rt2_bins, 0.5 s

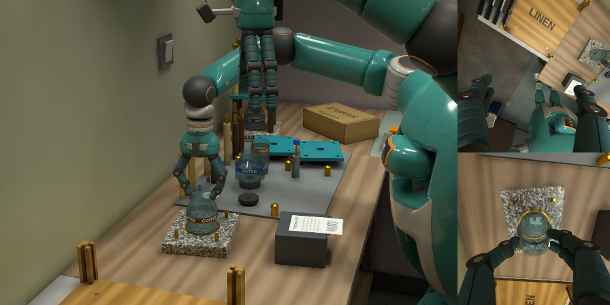R 530 -240 122, 1 1 -100, -94 35 0, 42, tips 0 -30 145, 12 29 146, -12 30 147. L 492 187 468, 0 0 -100, 0 -100 0, 126, tips 0 75 145, 12 -74 147, -12 -74 147. Base. Camera 671 1088 703, -14 -93 -34, -99 16 -1

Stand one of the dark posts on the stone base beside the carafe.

0 128 128 128 128 128 128 148 128 125 128 128 131 128 128 131 128 128 128 128 128 128 128 0 128 128 128 128 128 128 128 128 128 128 128 128
